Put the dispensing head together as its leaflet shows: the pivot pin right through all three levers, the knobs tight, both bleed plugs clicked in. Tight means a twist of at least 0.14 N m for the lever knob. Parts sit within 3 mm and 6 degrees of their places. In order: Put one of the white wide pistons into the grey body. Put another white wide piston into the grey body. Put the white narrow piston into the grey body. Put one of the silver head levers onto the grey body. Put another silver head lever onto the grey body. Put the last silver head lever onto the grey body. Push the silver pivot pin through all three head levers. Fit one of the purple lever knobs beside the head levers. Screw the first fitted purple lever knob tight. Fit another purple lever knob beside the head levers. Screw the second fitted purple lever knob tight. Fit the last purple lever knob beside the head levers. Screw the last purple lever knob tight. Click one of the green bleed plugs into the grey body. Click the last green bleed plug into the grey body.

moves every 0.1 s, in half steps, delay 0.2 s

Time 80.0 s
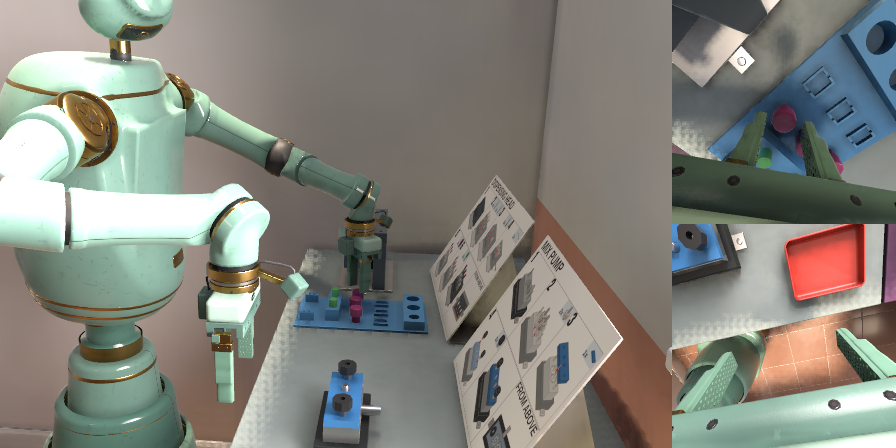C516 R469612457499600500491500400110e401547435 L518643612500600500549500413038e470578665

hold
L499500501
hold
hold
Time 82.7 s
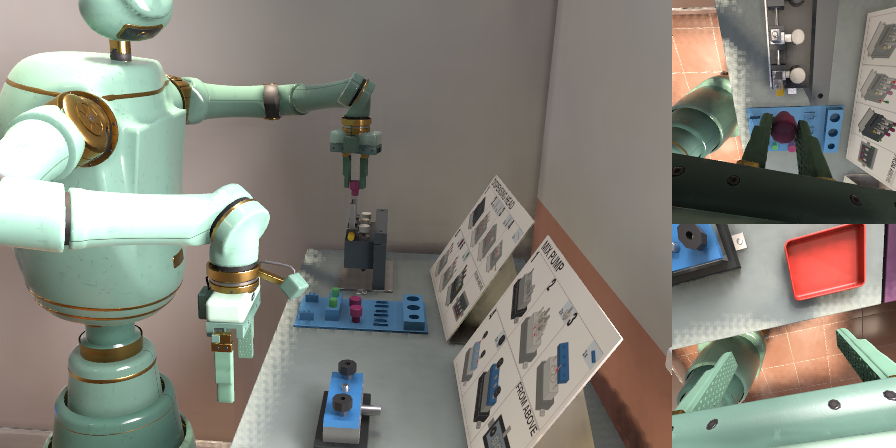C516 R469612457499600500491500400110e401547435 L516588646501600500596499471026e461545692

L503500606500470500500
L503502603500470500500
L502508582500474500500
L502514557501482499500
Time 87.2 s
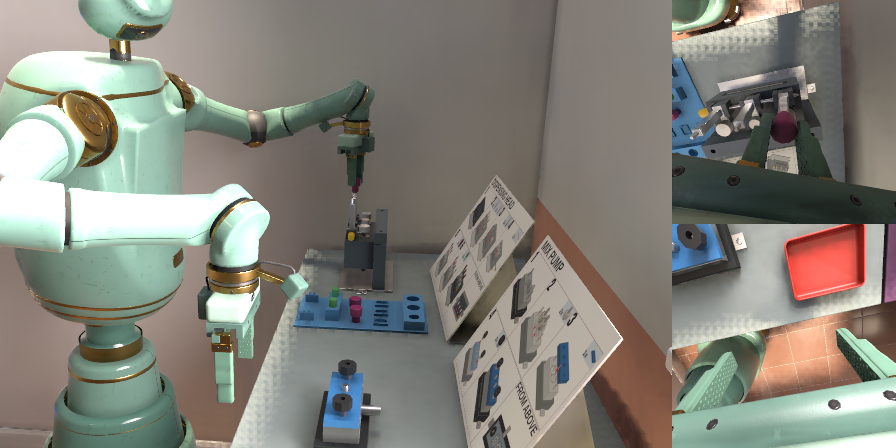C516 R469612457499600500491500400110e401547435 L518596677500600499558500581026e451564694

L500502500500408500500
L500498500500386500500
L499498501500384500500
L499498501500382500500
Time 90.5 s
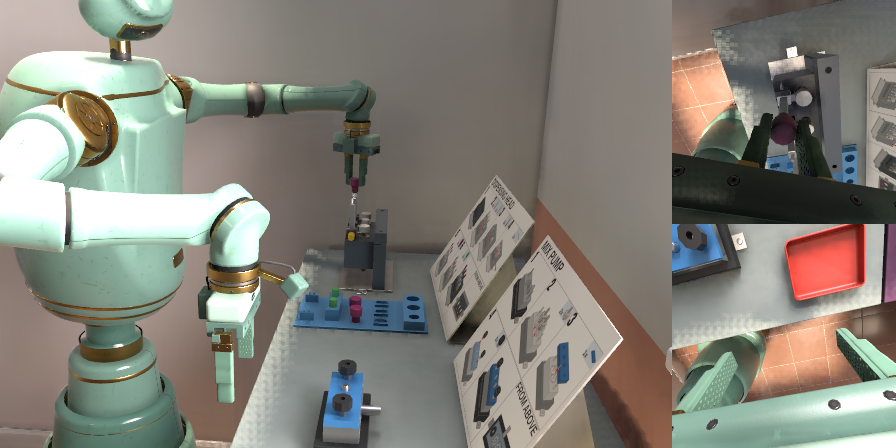C516 R469612457499600500491500400110e401547435 L518596677500600501583501445026e449546700

L497500500501618499500
L499500501500620500500
L499500501500620500500
L499500501501620501500
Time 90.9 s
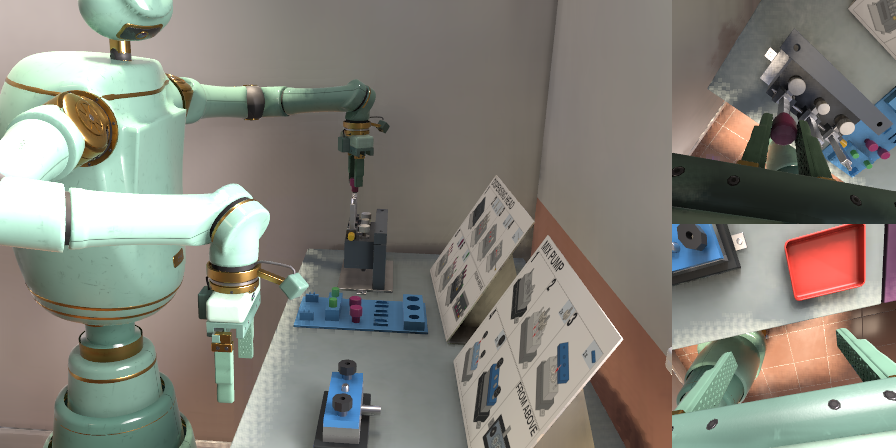C516 R469612457499600500491500400110e401547435 L518596677501600500513500401026e449548700

L499500501503618500500
L499500501503618500500
L499500501503620500500
L499500501501622499500
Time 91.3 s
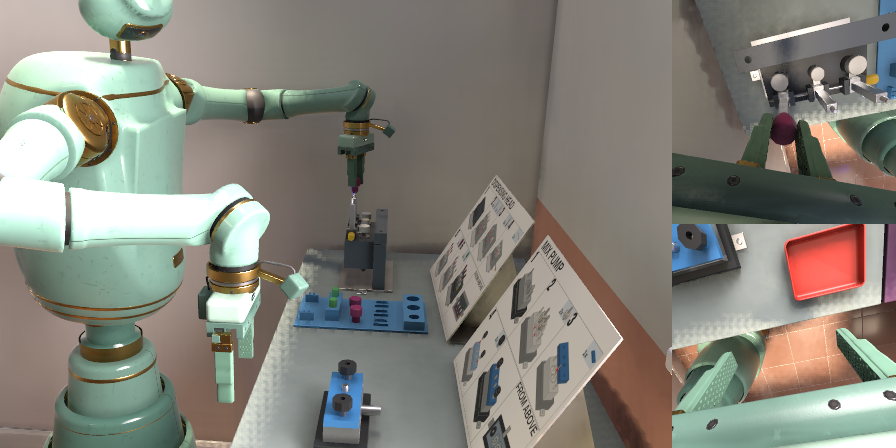C516 R469612457499600500491500400110e401547435 L518596677501600499431500427026e449551700

L499500501501618499500
L499500501503618500500
L500500503503620500500
L500500503501620499500
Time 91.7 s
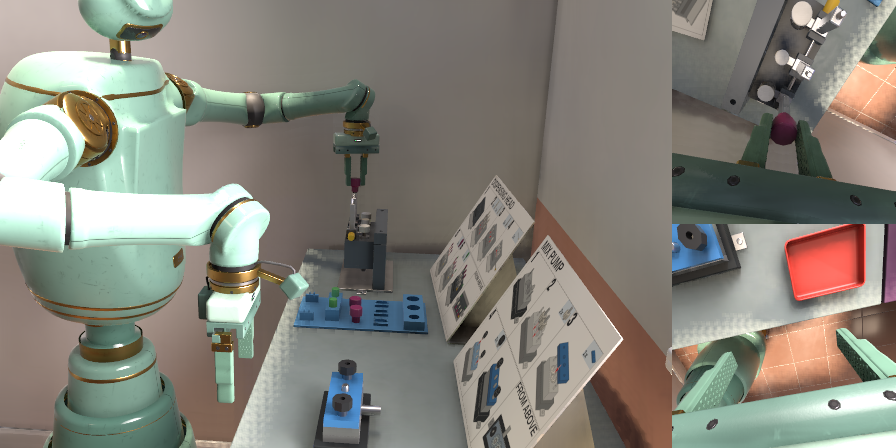C516 R469612457499600500491500400110e401547435 L518596677500600499400500509026e449553699

L499500501501620499500e504522493
L499500501501620499500
L499500501503620500500
L500500500503618500500
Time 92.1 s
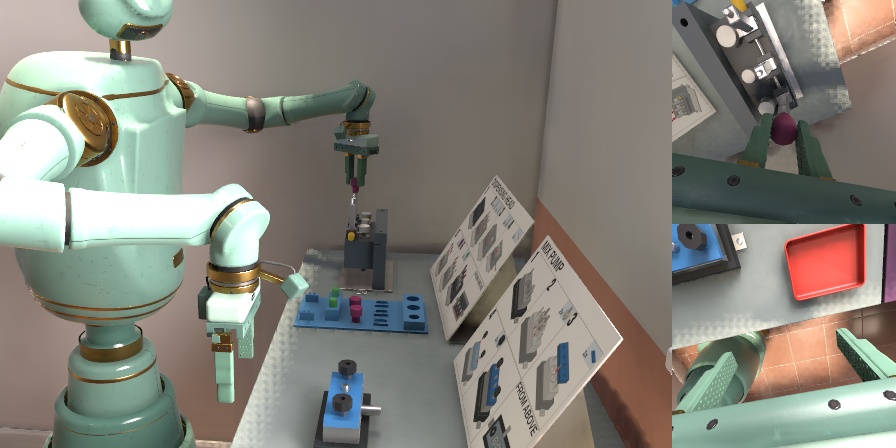C516 R469612457499600500491500400110e401547435 L518596677500600499445501584026e450557698

L500500503501618499500
L500500503500620500500
L500500503501612499500e506526486
L499500501503570500500
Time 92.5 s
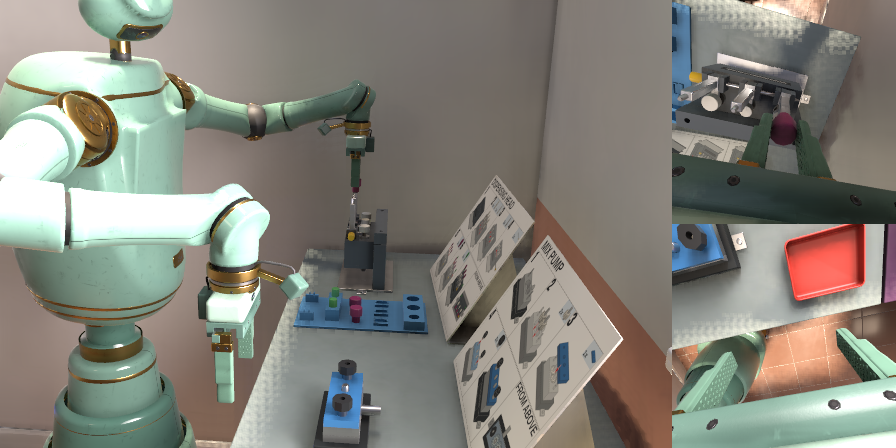C516 R469612457499600500491500400110e401547435 L518596677500600499531501595026e451561696

L499500501503516500510
L499500501503454500500
L500500500500408500500
L500498500500388500500
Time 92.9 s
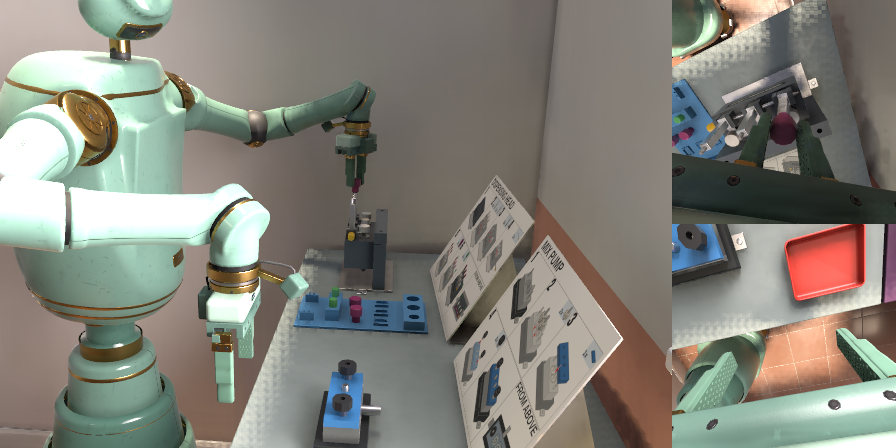C516 R469612457499600500491500400110e401547435 L518597677499600500562500579036e451563695

L500498500500384500500
L500498500500382500500
L499500499500382500500e496488507
L499498499500384500500
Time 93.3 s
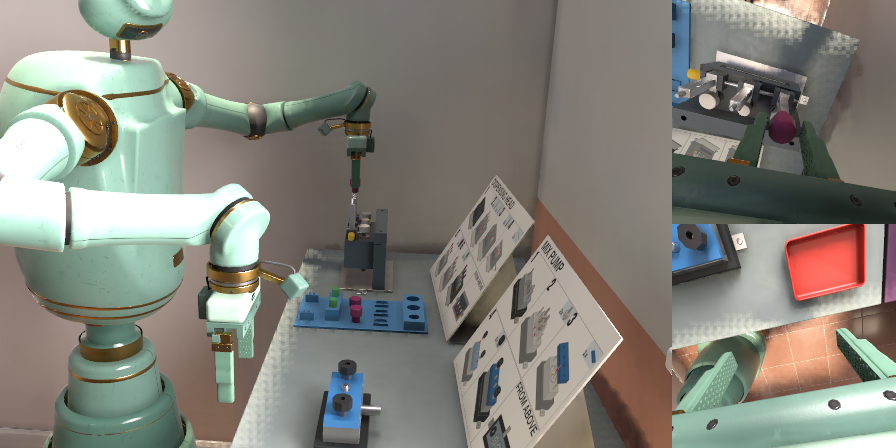C516 R469612457499600500491500400110e401547435 L518597677499600500484500599036e450557697

L500498500500384500500
L500498500500382500500
L499500501500384500500
L500498500500384500500
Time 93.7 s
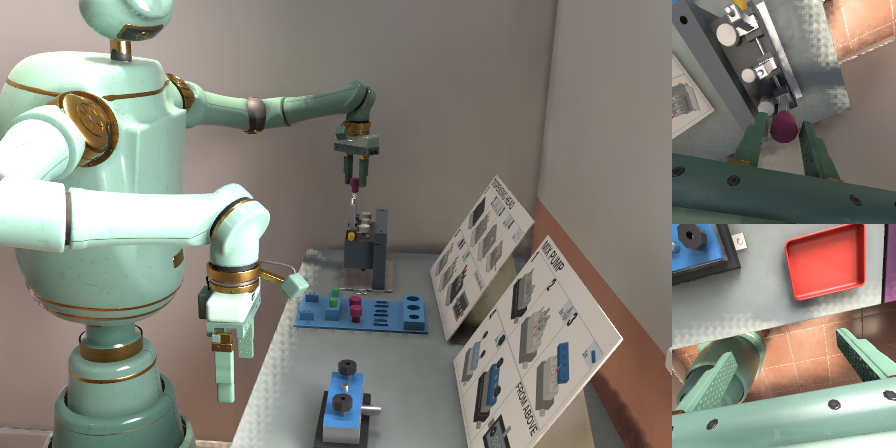C516 R469612457499600500491500400110e401547435 L518597677500600500413500550036e450554698

L500498500499382499500
L500500500500384500500
L497500500499384501500
L499498499499384501500
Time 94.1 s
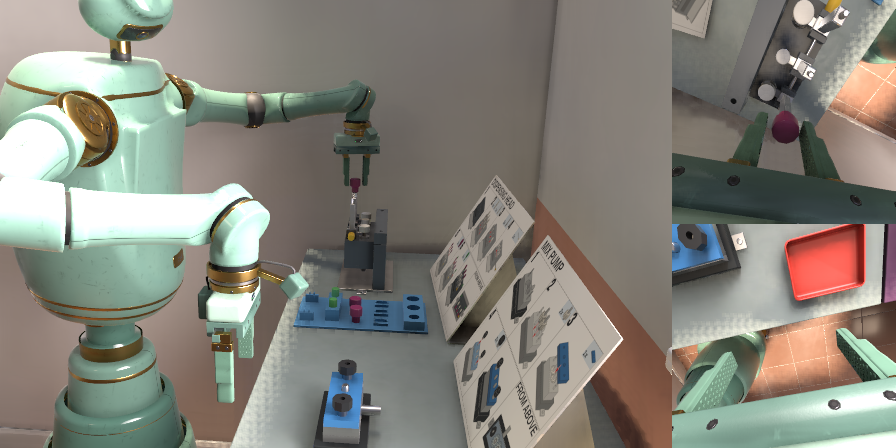C516 R469612457499600500491500400110e401547435 L518596677501600500406501465036e449551699

L499498501500384500500
L500500500500382500500
L500500500500382500500
L500498500500384500500
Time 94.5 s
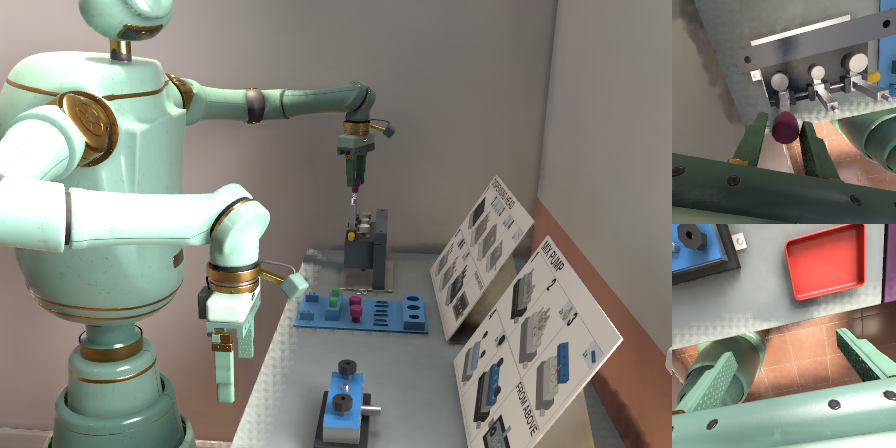C516 R469612457499600500491500400110e401547435 L518596677500600500467500406036e449549700

L499498501499384499500
L499498501499384499500
L499500499500390500500
L499500499500430500500
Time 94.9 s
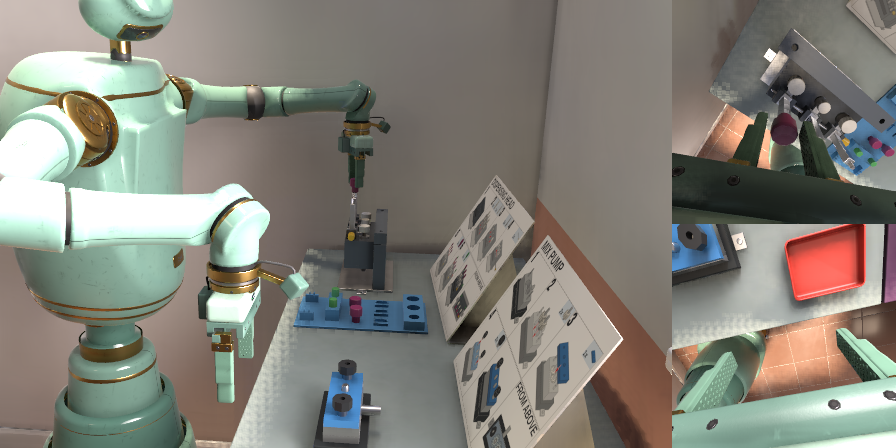C516 R469612457499600500491500400110e401547435 L518597677500600501551500414036e449547700

hold
hold
L500498500
L500498500500500500464
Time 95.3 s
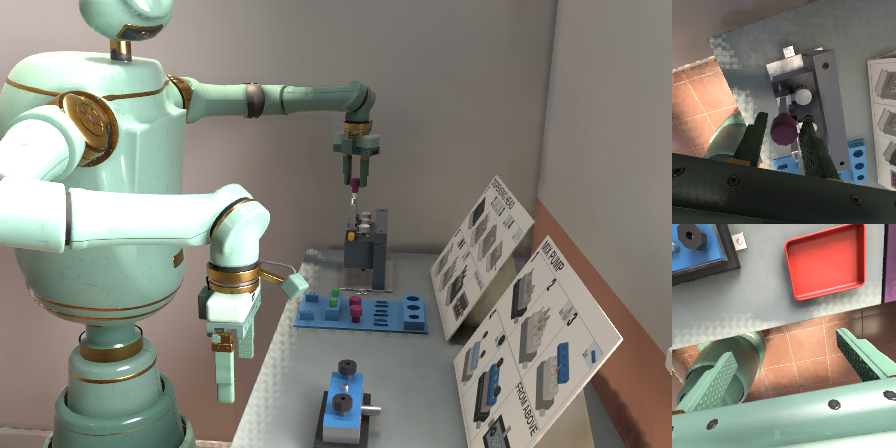C516 R469612457499600500491500400110e401547435 L518597677500600501582500442036e449546700

hold
hold
hold
L500500500500508500500
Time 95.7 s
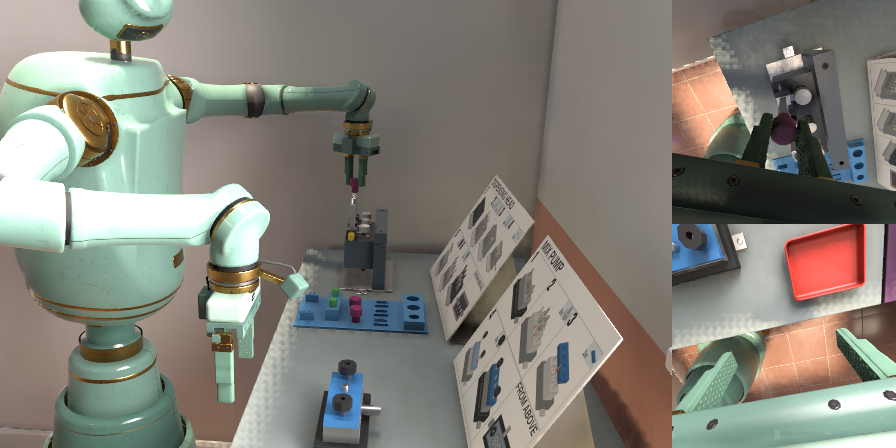C516 R469612457499600500491500400110e401547435 L518596677500600501582500442026e449546700

L500500500500550500500
L499500501500594500500
L499500501500616500500
L499500501500620500500
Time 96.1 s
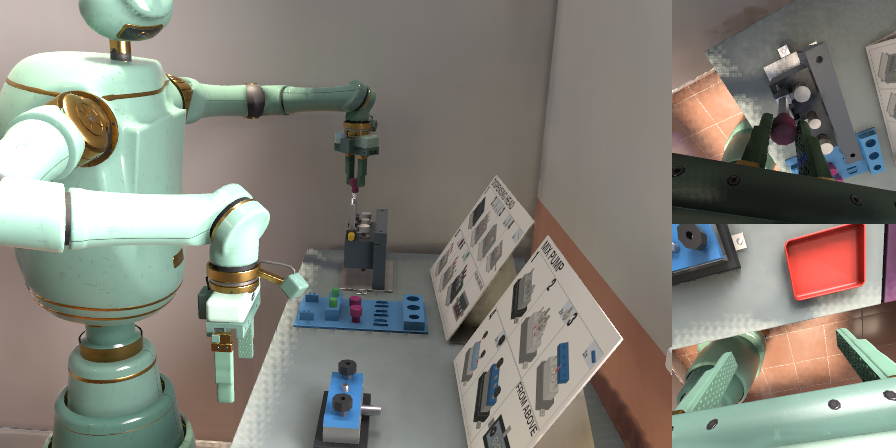C516 R469612457499600500491500400110e401547435 L518596677500600500556500417026e449547700

L499500501501618501500
L499500501503618500500
L499500501503620500500
L499500501503620500500
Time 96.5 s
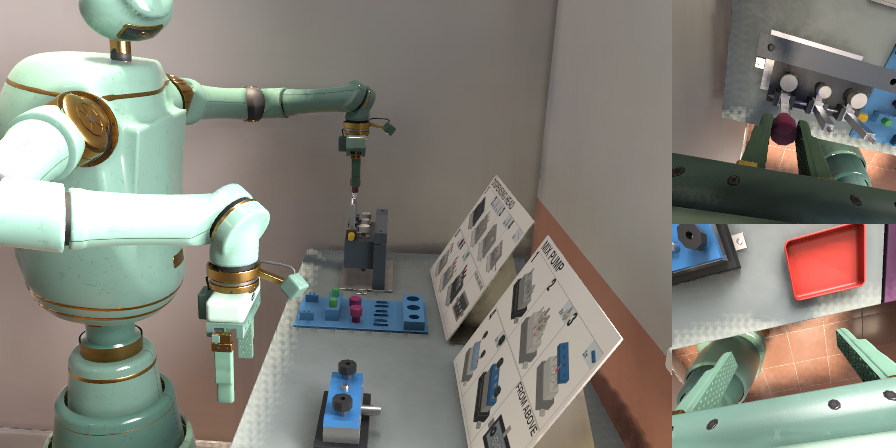C516 R469612457499600500491500400110e401547435 L518597676501600499471500404026e449549700

L499500501503620500500
L500500503501618499500
L500500503501618499500
L500500503501620499500
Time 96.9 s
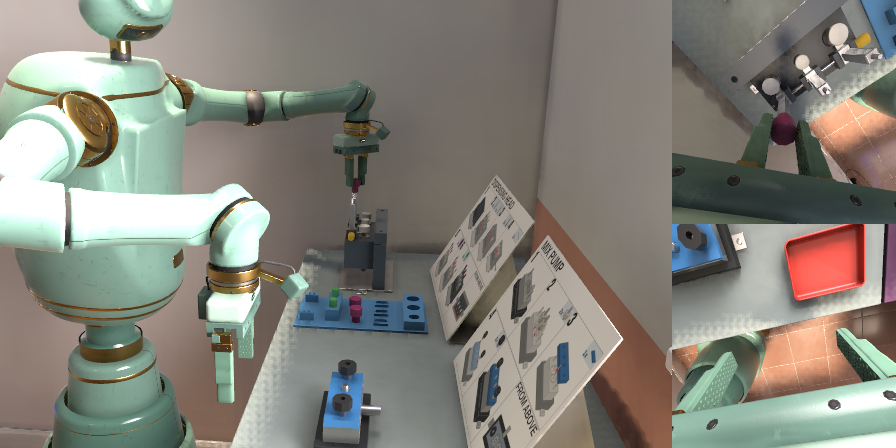C516 R469612457499600500491500400110e401547435 L518597676500600499407499464026e449552699

L500500503503620497500
L499500501503618497500
L500500500501620499500
L500500500501618499500
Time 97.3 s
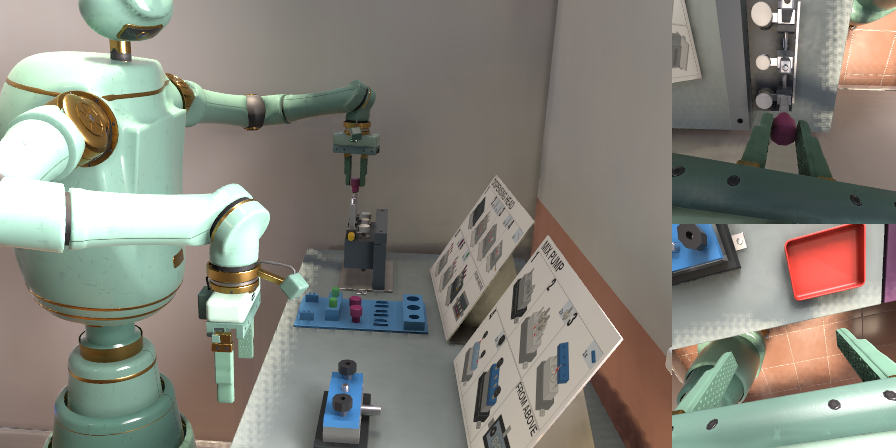C516 R469612457499600500491500400110e401547435 L518597677500600499413500550026e450554699

L499500501501620499500e503522492
L499500501501620499500
L499500501501620499500
L499500501501620501500
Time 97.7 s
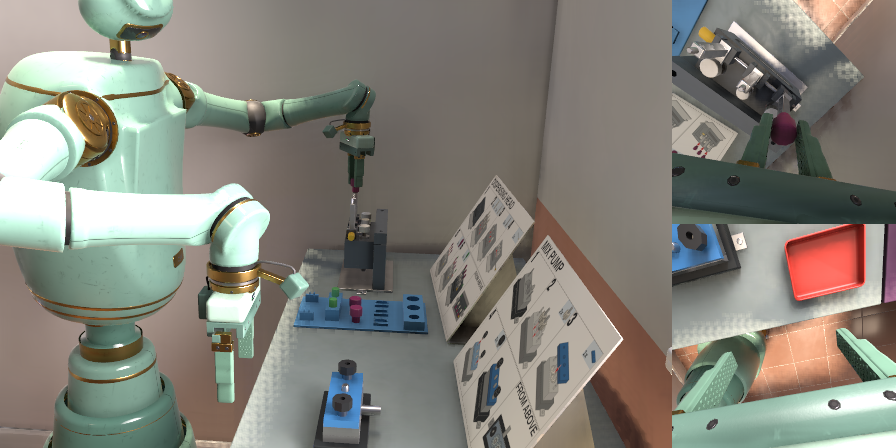C516 R469612457499600500491500400110e401547435 L518597677500600499485501599026e450559697

L499500501503618500500
L500500503501610499500e506526489
L500500503500570500500
L500500503501516501510
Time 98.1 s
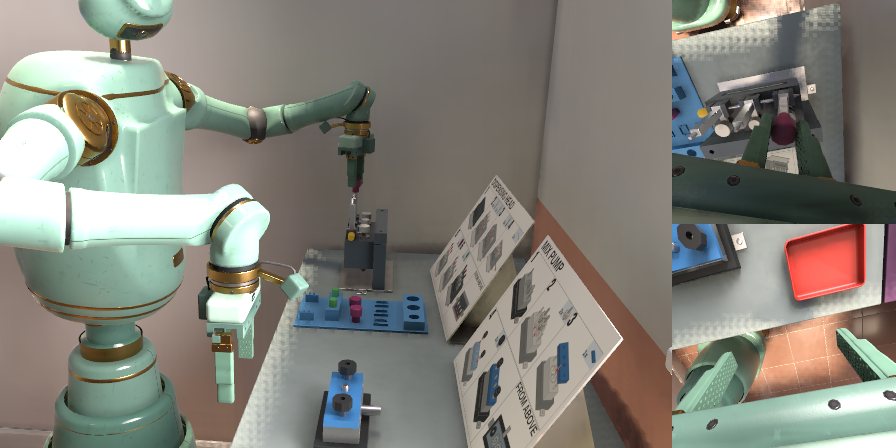C516 R469612457499600500491500400110e401547435 L518597677500600500566500575026e451563695

L500500500503456500500
L500500500503408500500
L499498499500386500500
L500498500500384500500
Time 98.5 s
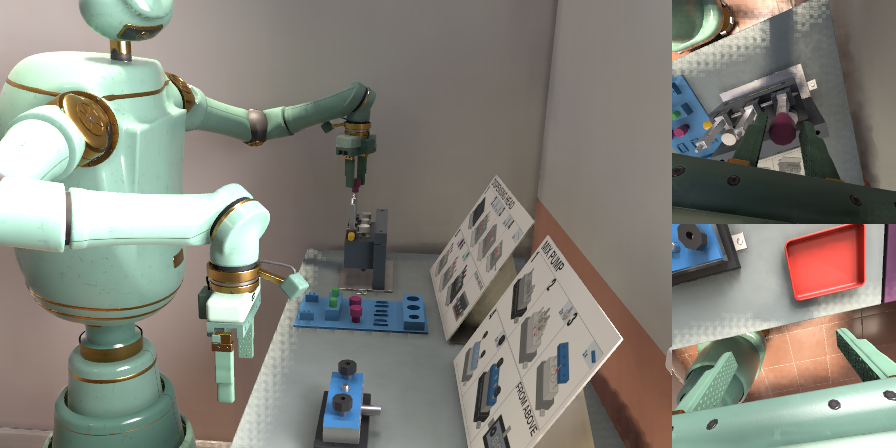C516 R469612457499600500491500400110e401547435 L518597677499600500546500589036e451562696

L500498500500384500500
L500500500499382499500e496486507
L499500501499382499500
L497498500500384500500
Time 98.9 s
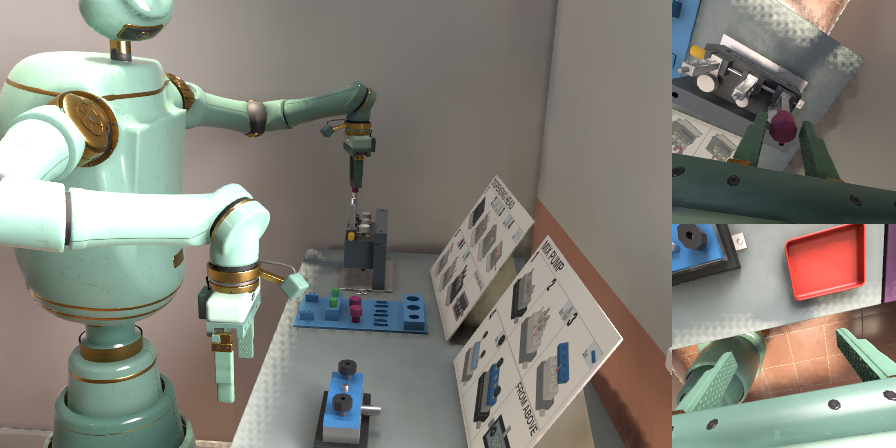C516 R469612457499600500491500400110e401547435 L518597677500600500461500592036e450557697

L499498499500384500500
L500498500500382500500
L500498500499382501500
L500500500499382501500
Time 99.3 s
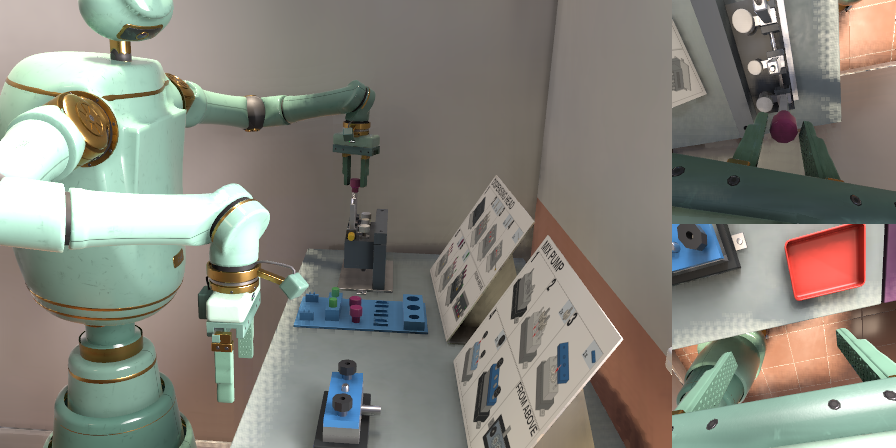C516 R469612457499600500491500400110e401547435 L518597677500600500404500529036e449554699

L500500500500384500500
L499498501500384500500
L499498499500384500500
L499500499500384500500
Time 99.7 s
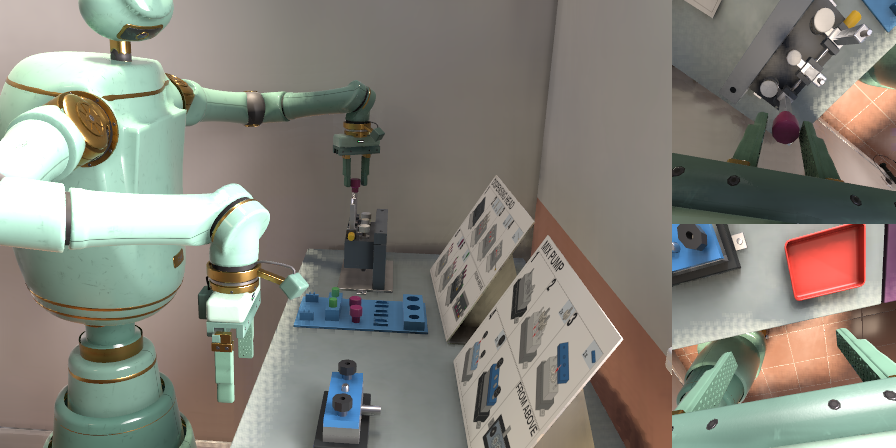C516 R469612457499600500491500400110e401547435 L518597677500600500417500445036e449551699

L500500500499384499500
L499498501499382499500
L499498501499382501500
L500498500499384501500
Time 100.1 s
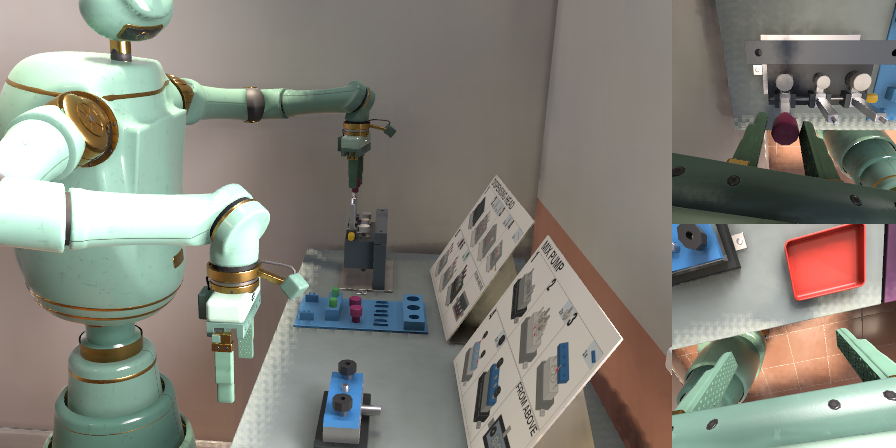C516 R469612457499600500491500400110e401547435 L518597677501600500490501401036e449548700

L500500500500384500500
L499500501500390500500
L499498499500432500500
L499498499500474500500
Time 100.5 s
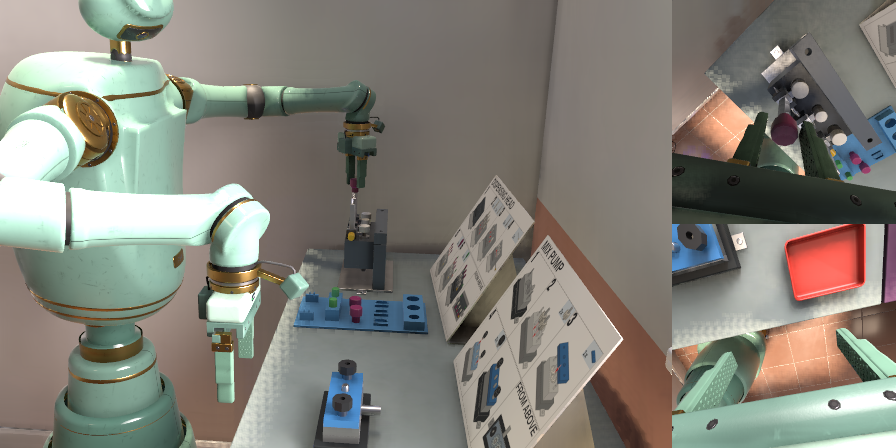C516 R469612457499600500491500400110e401547435 L518597677500600501568501427036e449547700

hold
hold
L499500501499502499464
hold
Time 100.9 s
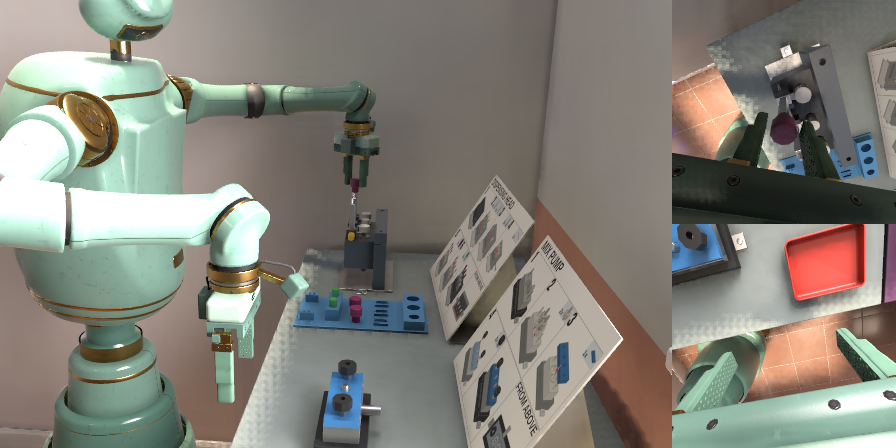C516 R469612457499600500491500400110e401547435 L518597677500600501576501435036e449546700

hold
hold
L500498500500508500500
L500498500500546500500
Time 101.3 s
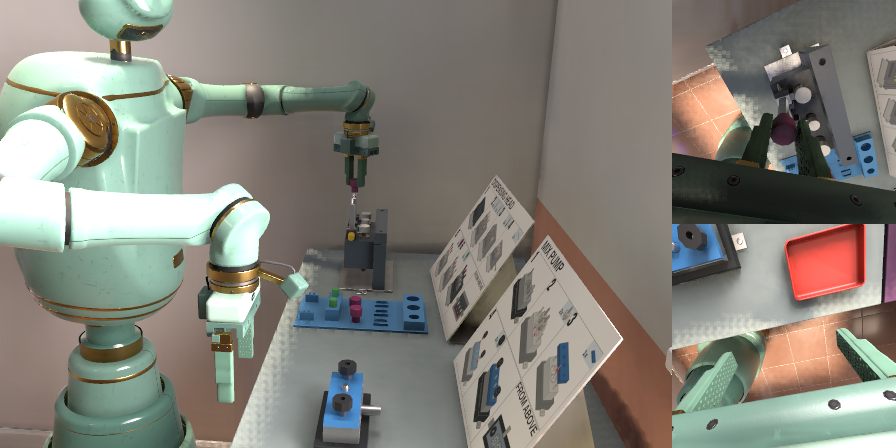C516 R469612457499600500491500400110e401547435 L518597677500600500576500435026e449546700

L500498500500586500500
L500500500500604500500
L499500499501608499500
L499500499501608499500
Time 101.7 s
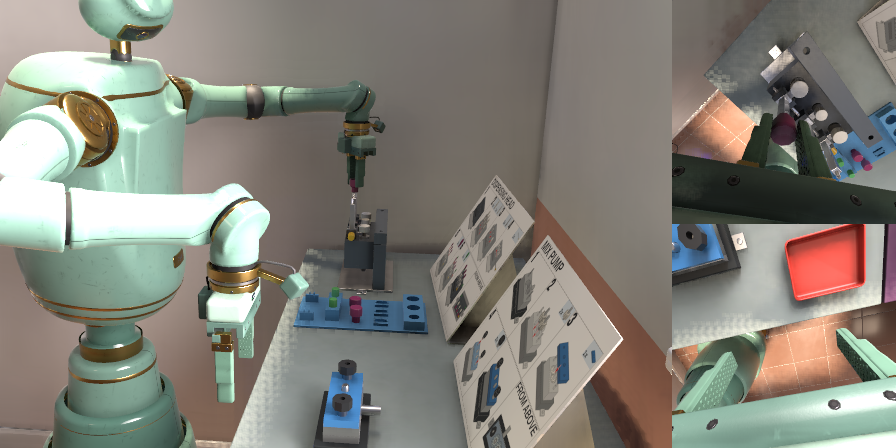C516 R469612457499600500491500400110e401547435 L518597677500600500531500405026e449548700

L499498501501608501500
L499498501501608501500
L499500501501608499500
L499500501501608499500
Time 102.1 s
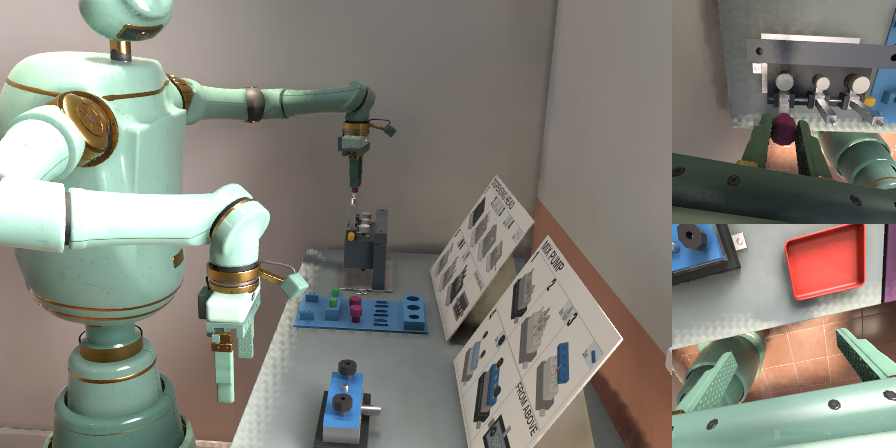C516 R469612457499600500491500400110e401547435 L518597676500600499453499412026e449550700

L500500503503608500500
L500500503503610500500
L500500503501610499500
L499498501501608499500
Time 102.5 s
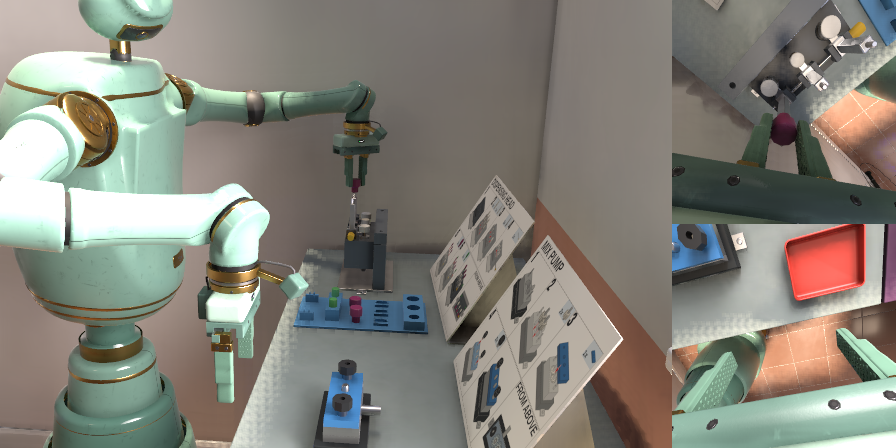C516 R469612457499600500491500400110e401547435 L518597676500600499403499474026e449552699

L499500501501608499500
L499500501501608499500
L499500501501604499500
L500500500501582499500
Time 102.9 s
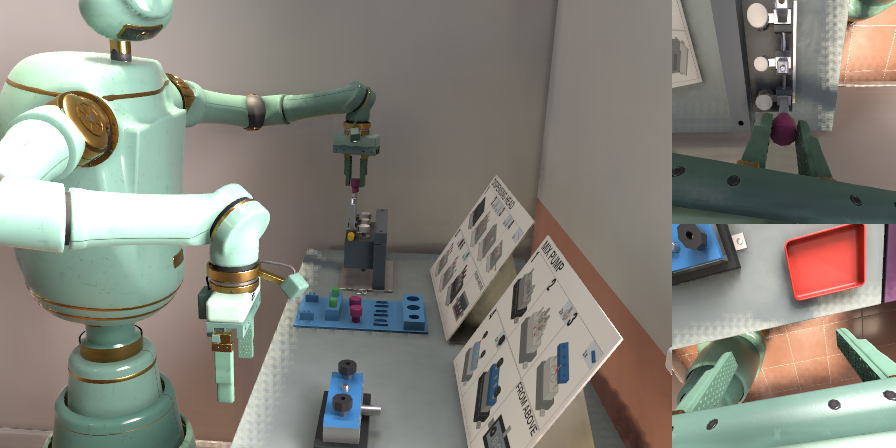C516 R469612457499600500491500400110e401547435 L518597677500600499415500552026e450554699

L501500501501560499500
L500500503501548499500
L500500503501546499500
L499500501501548499500
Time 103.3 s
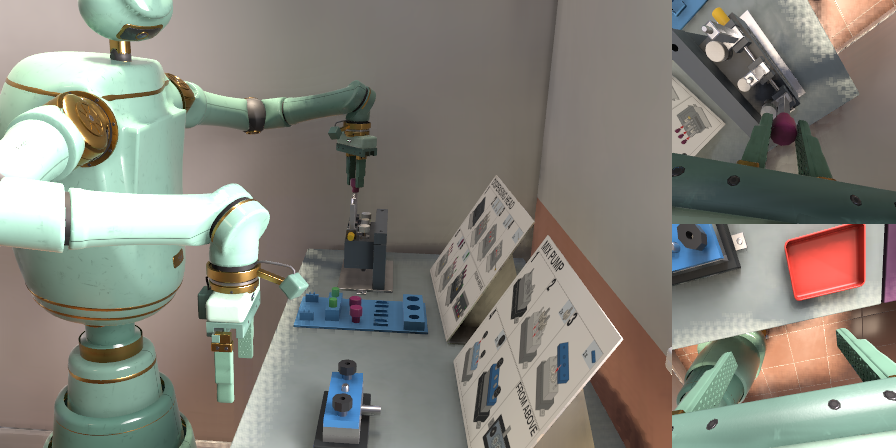C516 R469612457499600500491500400110e401547435 L518597677500600499451501587026e450556698

L499500501501546499500
L500500500500500500500
hold
hold
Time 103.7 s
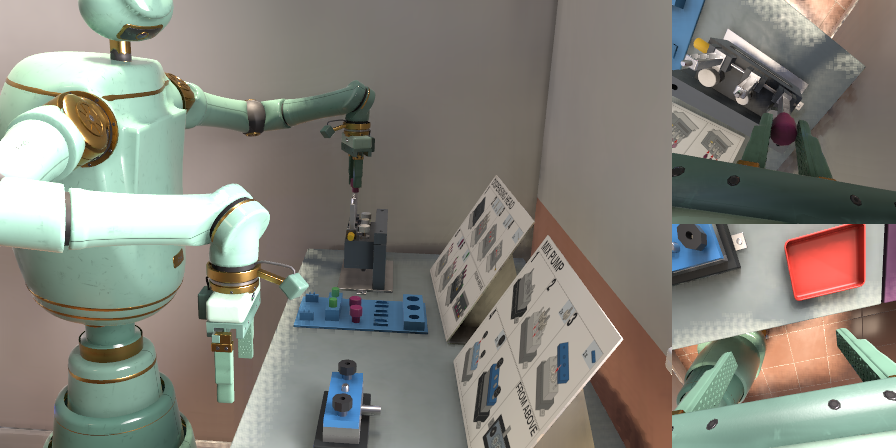C516 R469612457499600500491500400110e401547435 L518597677500600499470501595026e450557698

hold
hold
L499500501500500500513
hold
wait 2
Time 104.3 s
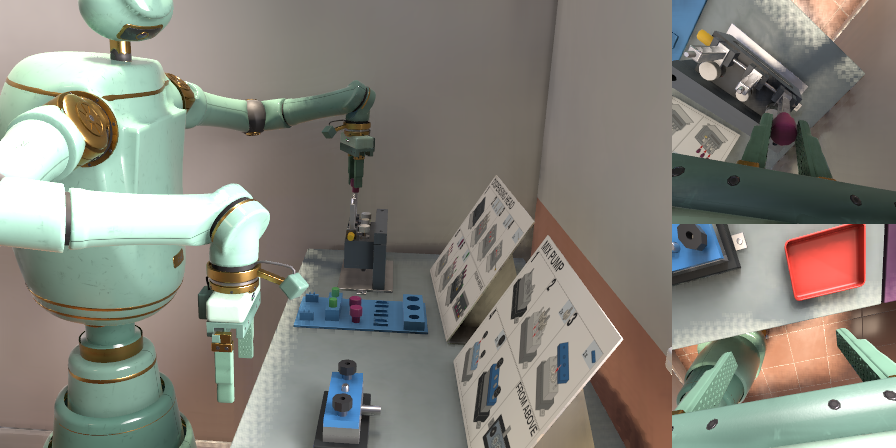C516 R469612457499600500491500400110e401547435 L518597677500600499467501594039e450557698

hold
hold
L499468493500474500500
L499444479500446500500
L498460441500428500500
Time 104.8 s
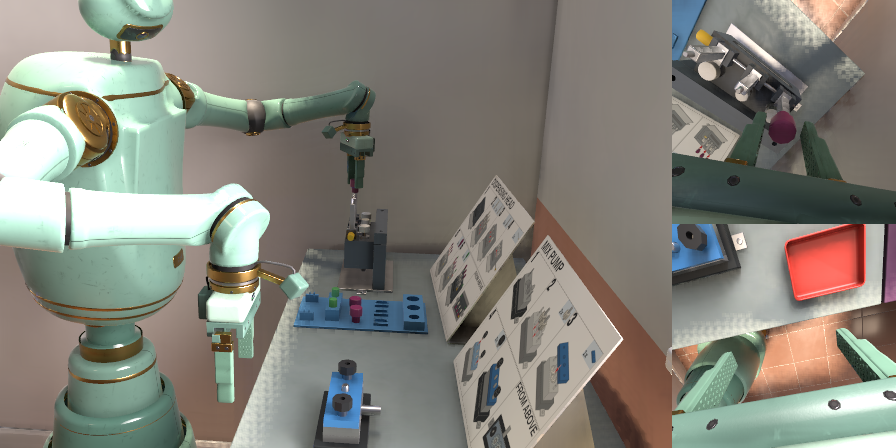C516 R469612457499600500491500400110e401547435 L517596677500600499465501594039e450555698

L497492402500420500500
L498506384500416500500
L499508383499416501500
L498512381499414501500
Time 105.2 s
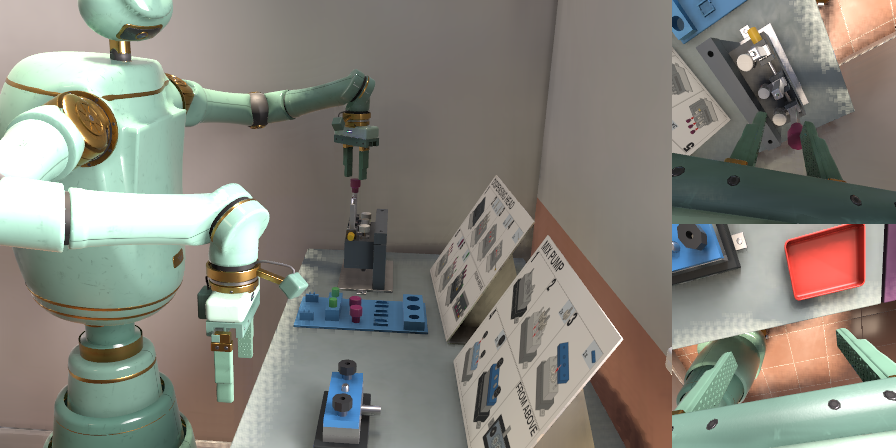C516 R469612457499600500491500400110e401547435 L517590661501600500421501561039e456552695

L497518383499412501500
L498534390499412501500
L498552395500408500500
L498568407499408499500
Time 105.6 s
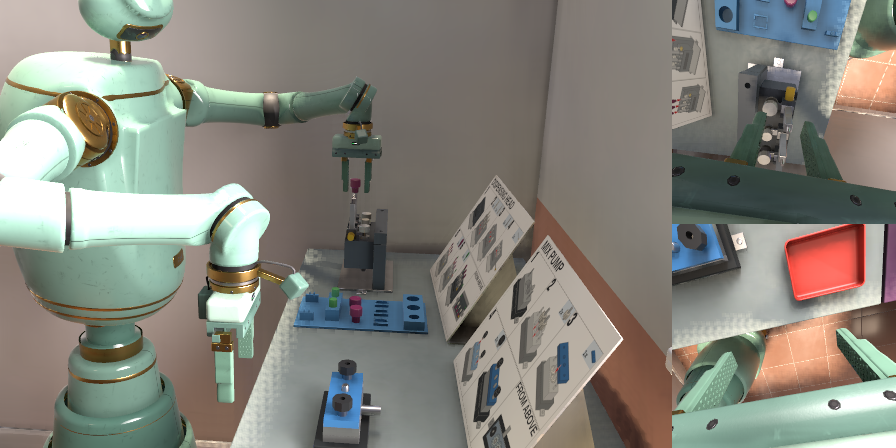C516 R469612457499600500491500400110e401547435 L517594636500600500400500501039e467551685

L499582419499412499500e529540449
L499592428497414500500
L499596431497416500500
L498596432499416499500
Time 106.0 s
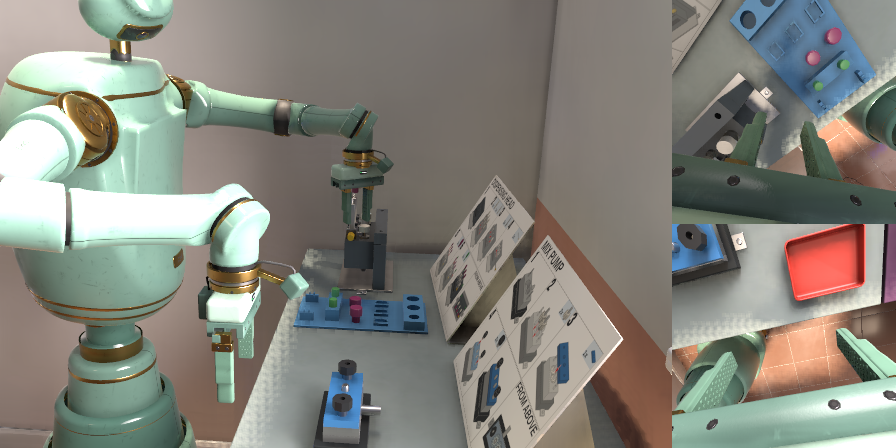C516 R469612457499600500491500400110e401547435 L516609617500600501421501439039e474558673

L498596438500416500500
L499586456499428499500
L499570476499446499500
L499540490499470499500
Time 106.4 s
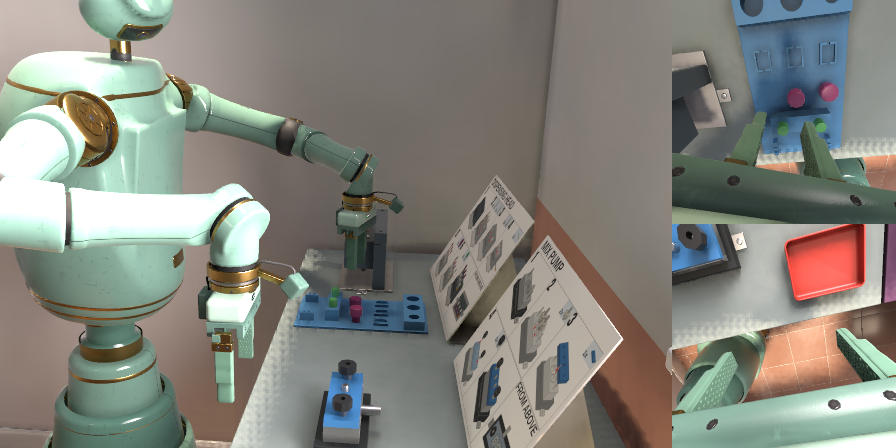C516 R469612457499600500491500400110e401547435 L516630603499600501471501404039e477567662

L500514500
L499502501499498499500
hold
hold
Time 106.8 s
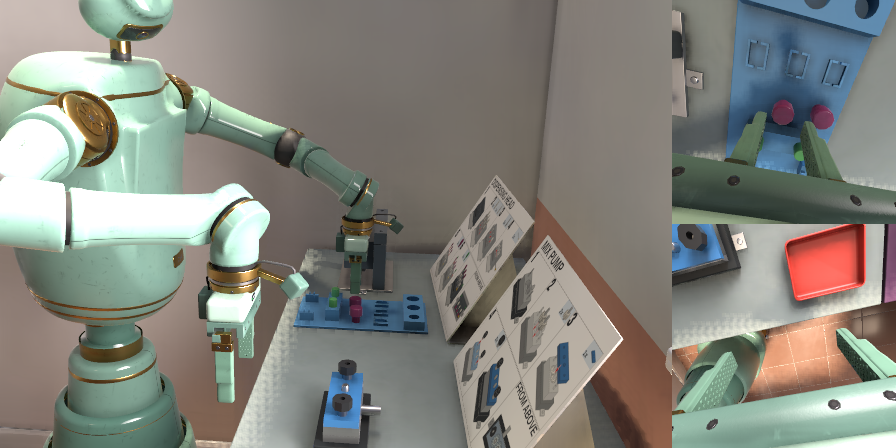C516 R469612457499600500491500400110e401547435 L516637601500600501490501401039e477570660

L500518503
L500538503499502501500
L500544500
L500536500
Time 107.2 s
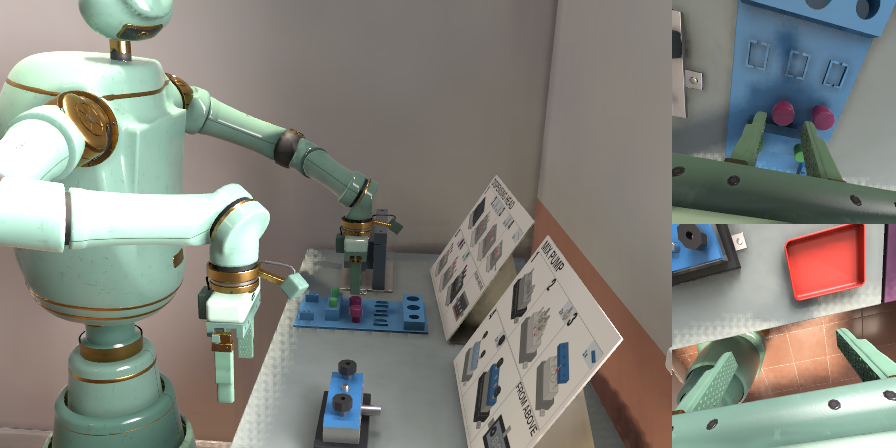C516 R469612457499600500491500400110e401547435 L516640601500600500490500401039e476572660

L499520501
L499506501
hold
hold
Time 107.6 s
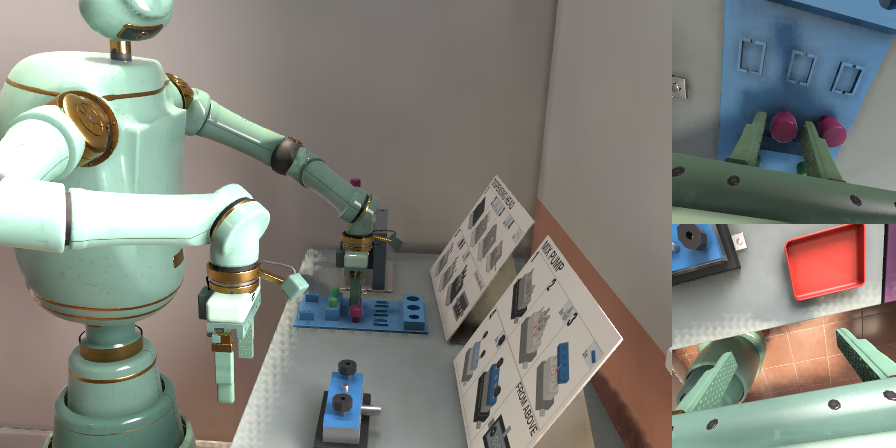C516 R469612457499600500491500400110e401547435 L516646601499600500489500401039e475574658

L500500500500500500461
hold
hold
hold
hold
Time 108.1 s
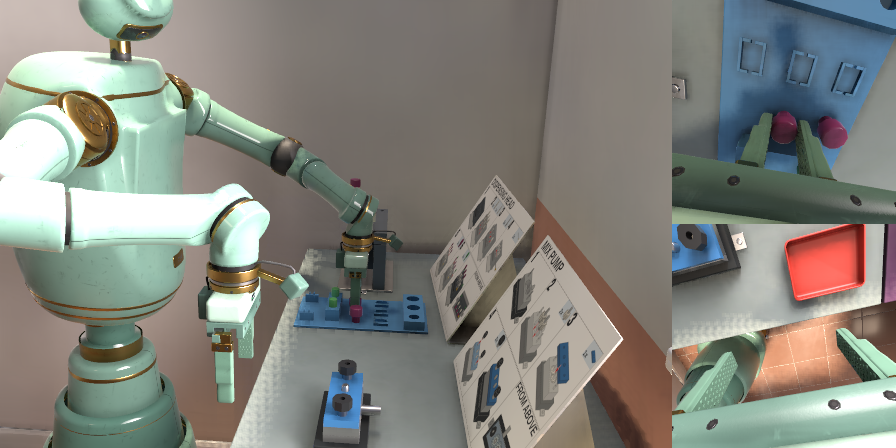C516 R469612457499600500491500400110e401547435 L516647601499600500489500401026e475575658

hold
L500470500500486500500
L500440503500474500500
L498424513500466500500
L498422524500464500500
L500422537500462500500
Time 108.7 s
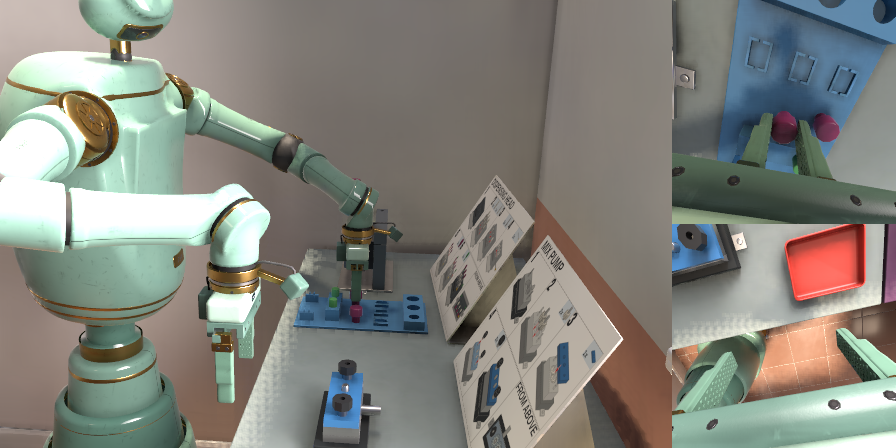C516 R469612457499600500491500400110e401547435 L516638601500600500502500400026e476569662

L498424544501460501500
L497426548501460501500
L497426548500462500500
L497426548499462501500
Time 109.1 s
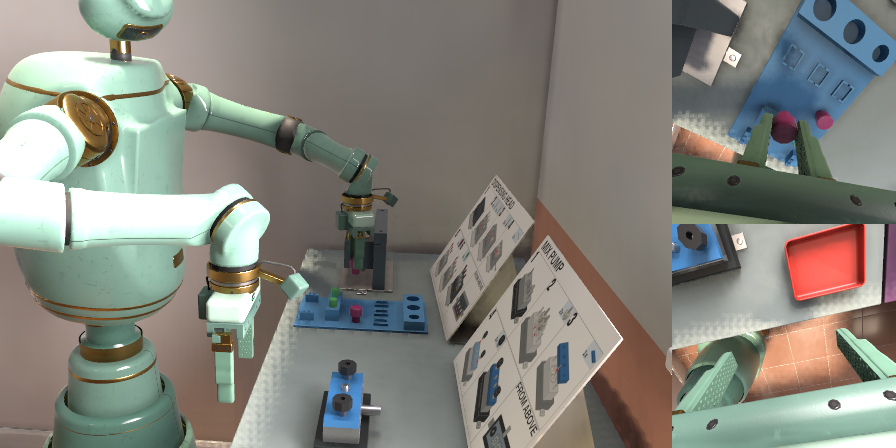C516 R469612457499600500491500400110e401547435 L516622609501600500530500405026e475559671

L497426548500460503500
L497426548501462501500
L498426549501462501500
L498434552500462500500
